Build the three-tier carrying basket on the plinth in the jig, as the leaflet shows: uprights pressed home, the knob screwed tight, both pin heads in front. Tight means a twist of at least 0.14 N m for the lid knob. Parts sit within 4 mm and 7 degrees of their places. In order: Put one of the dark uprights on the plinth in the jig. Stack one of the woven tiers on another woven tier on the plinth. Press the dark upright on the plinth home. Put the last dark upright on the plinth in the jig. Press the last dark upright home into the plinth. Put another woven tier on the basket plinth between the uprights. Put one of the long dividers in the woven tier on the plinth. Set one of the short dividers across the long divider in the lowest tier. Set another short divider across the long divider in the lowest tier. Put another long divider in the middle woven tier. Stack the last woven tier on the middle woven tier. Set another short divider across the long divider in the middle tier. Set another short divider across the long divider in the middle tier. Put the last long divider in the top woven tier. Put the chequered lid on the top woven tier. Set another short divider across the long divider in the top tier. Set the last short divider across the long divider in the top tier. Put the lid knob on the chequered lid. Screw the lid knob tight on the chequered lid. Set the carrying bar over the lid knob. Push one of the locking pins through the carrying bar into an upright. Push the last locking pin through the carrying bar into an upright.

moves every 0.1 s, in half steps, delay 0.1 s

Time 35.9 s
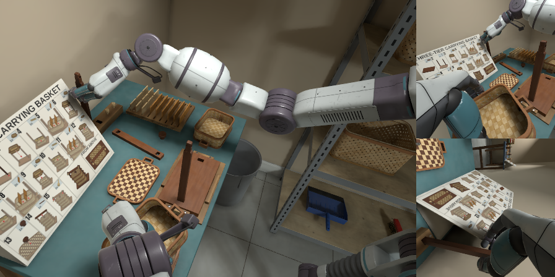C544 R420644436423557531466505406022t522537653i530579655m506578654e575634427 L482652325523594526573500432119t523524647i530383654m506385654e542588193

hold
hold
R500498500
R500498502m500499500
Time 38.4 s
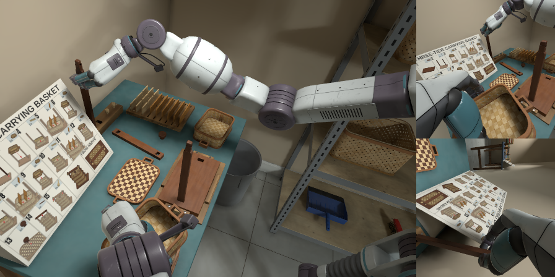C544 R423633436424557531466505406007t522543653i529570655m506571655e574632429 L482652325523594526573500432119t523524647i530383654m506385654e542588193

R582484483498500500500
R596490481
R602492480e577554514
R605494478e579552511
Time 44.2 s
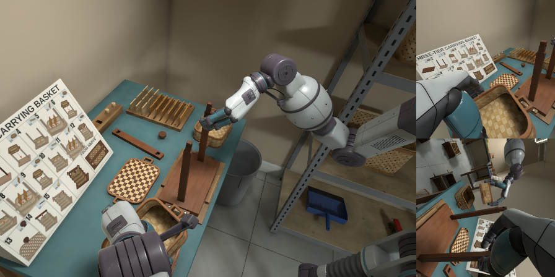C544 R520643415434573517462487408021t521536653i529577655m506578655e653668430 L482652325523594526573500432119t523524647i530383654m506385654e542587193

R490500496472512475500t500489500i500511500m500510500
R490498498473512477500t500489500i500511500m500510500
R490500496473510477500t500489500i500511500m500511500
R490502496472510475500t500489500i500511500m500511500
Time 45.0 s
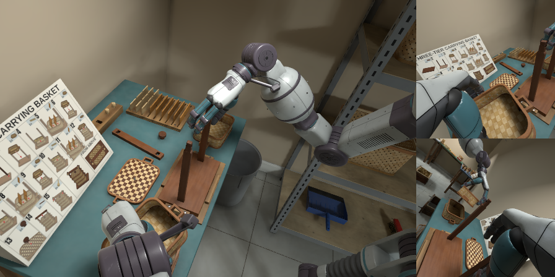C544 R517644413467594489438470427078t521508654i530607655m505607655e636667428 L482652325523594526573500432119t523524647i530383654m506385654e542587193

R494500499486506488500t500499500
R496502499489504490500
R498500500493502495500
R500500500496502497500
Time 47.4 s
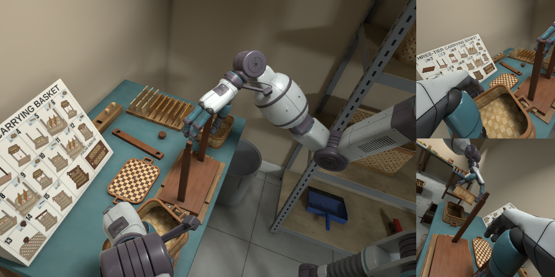C544 R516651411477595481431470434085t521505653i530610655m505610655e635668424 L483652325523594526573500432119t523524647i530383654m506385654e542588193

R496530499
R496522499
R496508499
R496480499
R496450499e475490506
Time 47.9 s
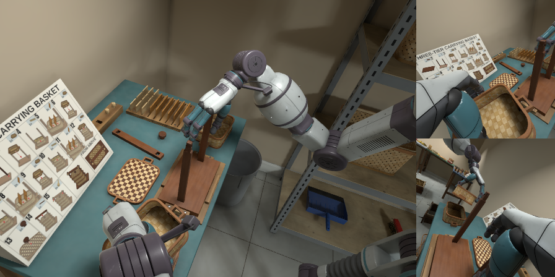C544 R516651411478596480431470434084t521505653i530610655m505610655e634668425 L483652325523594526574500432119t523524647i530383654m506385654e542588193

R498418500e457480515
R500404498t500503500e449474524
R500404498e447470528
R498410500e449468526
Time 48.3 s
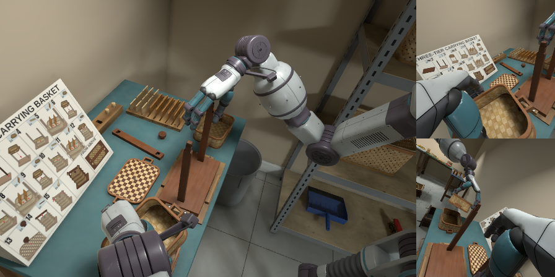C544 R516637411477595479431469434085t522504653i530610655m505610655e627665428 L482652325523594526573501432119t523524647i530383654m506385654e542587193

R498426500e456472523
R500444500e465478519
R502464500t499500500e476486512
R500474500
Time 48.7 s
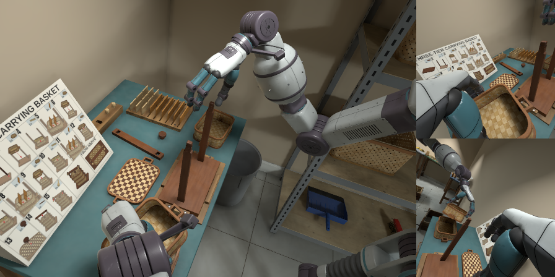C544 R516621411478595479431469434083t522507653i530610655m505610655e617659433 L482652325523594526573500432119t523524647i530383654m506385654e542588193

R500490500t500499500
R500498500t500499500
hold
hold
hold
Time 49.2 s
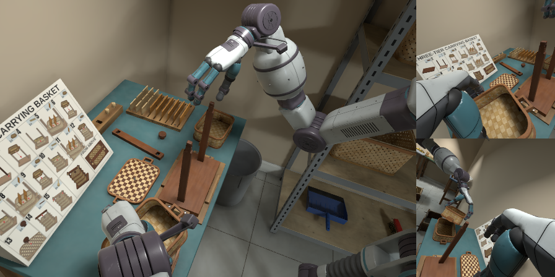C544 R516617411477595479431469434083t521506653i530610655m505610655e615658434 L482652325523594526574500432119t523524647i530383654m506385654e542588193

hold
R500504500
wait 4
Rt500493500i500509498m500504499
Rt498477497i500525492m500517495
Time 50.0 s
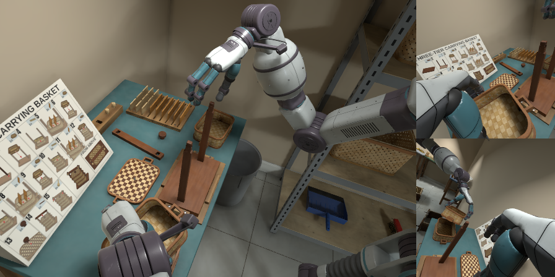C544 R516617411477595478431469434084t521506653i530610655m505610655e615658434 L482652325523594526573500432119t523524647i530383654m506385654e542588193

Rt499463488i500539482m500534487
Rt499462481i500536480m500541480
Rt500473482i500522486m500528485
Rt501485487i500512492m500515490
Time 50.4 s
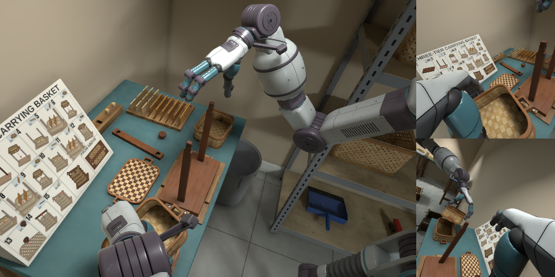C544 R516617411477595478431469434119t520466640i530652636m505650639e615658434 L482652325523594526573500432119t523524647i530383654m506385654e542588193

Ri500505496m500507495
Rt501498496
hold
Rt500502501i500499502m501498502
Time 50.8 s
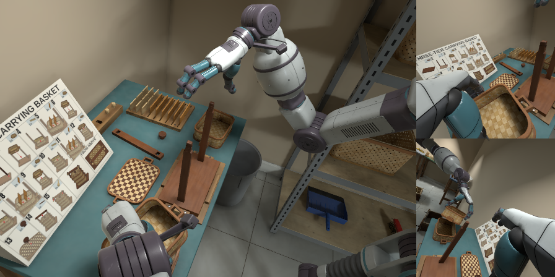C544 R516617411477595478431469434119t521456630i530659630m505660632e615658434 L482652325523594526573500432119t523524647i530383654m506385654e542588193

R503506507500504498500t500505504i500495505m501494505
R506514515500508498500t500507508i500491508m500491508
R508528526501514496500t500510509i500489509m500490509
R510540536501520494500t500512509i500489509m500490509
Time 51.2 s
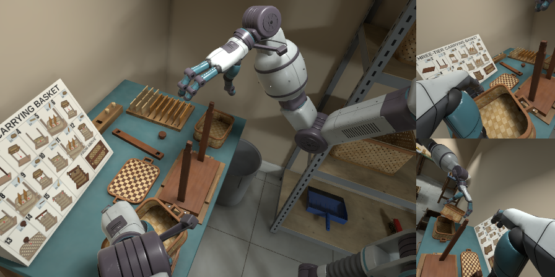C544 R516619413478595480428470437119t521462636i530653637m506653638e617658434 L482652325523594526573500432119t523524647i530383654m506385654e542588193

R515550547501528492500t501511507i500489509m500489509
R517556555501532492500i500489508m500489508e555522489
R517560555502534490500t500504503i500495504m500495504e555522485
R517558555504536490500t500502502i500495503m500495503e551518486
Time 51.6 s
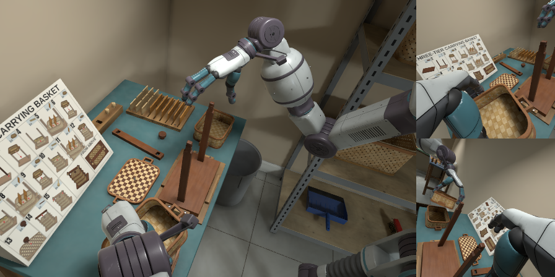C544 R519631424480597484415475454119t522474645i530639648m506639649e627662433 L482652325523594526573500432119t523524647i530383654m506385654e542588193

R516554553504536490500t500502501i500497502
R516552551504536490500t500505502
R514550549504536490500t500501499i500497501m500498500
R514548549504536490500t500508502i500492503m500495501
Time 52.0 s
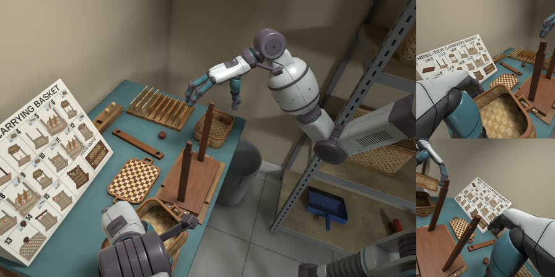C544 R523642435484598491404482477119t522479647i530636650m506636651e637666431 L482652325523594526574500432119t523524647i530383654m506385654e542587193

R514550549504536490500t500501501i501500500m500500501
R514550549504536490500i501500500m500501500e522512479
R512550549502536490500t500506502i500497501m500498500e516512476
R512550549502536488500t500499500i500502500m500501500e513510480
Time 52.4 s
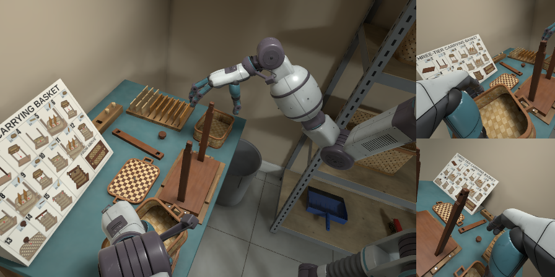C544 R526651445489599495401489500119t521481648i530633651m506635652e644668427 L482652325523594526573500432119t523524647i530383654m506385654e542587193

R512552549504536488500t500498500i500503499e513510482
R512552549504534490500t500496499e511510482
R511550544503532492500
R510544538503528492500
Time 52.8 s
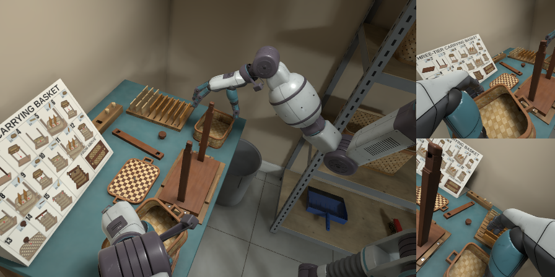C544 R529664457496600498404497528119t522481649i530635651m506636652e646670423 L482652325523594526573500432119t523524647i530383654m506385654e542588193

R508544528503520494500
R505540519503514496500
R503532509
R500522502
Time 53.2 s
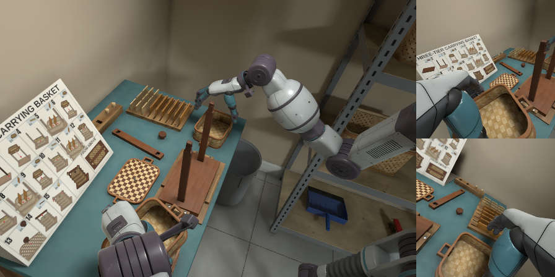C544 R531672462500600499409500541119t522481649i530635651m506636652e648672420 L482652325523594526574500432119t523524647i530383654m506385654e542588193

R500512500
hold
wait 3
R500498500
hold
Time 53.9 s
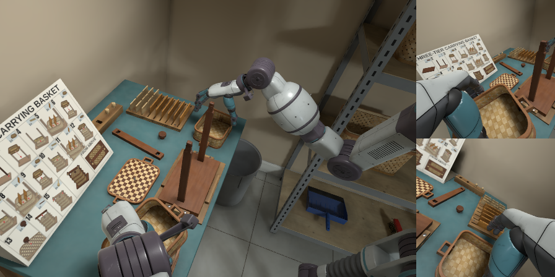C544 R531675462500600500409500541119t522481649i530635651m506636652e649672419 L482652325523594526573500432119t523524647i530383654m506385654e542588193

R500498500
hold
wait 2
R498498500e504496511
R498498502e514488529
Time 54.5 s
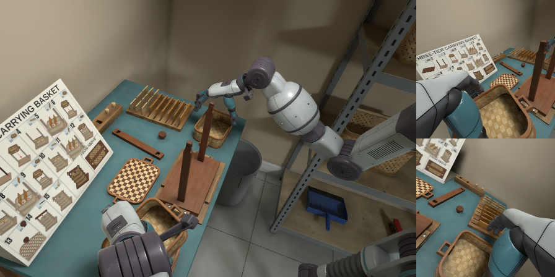C544 R531675462500600500409500541119t522481649i530635651m506636652e649672419 L482652325523594526573500432119t523524647i530383654m506385654e542588193

R500498502e525482547
Re533476558
Re535474558
R500500500e529474549
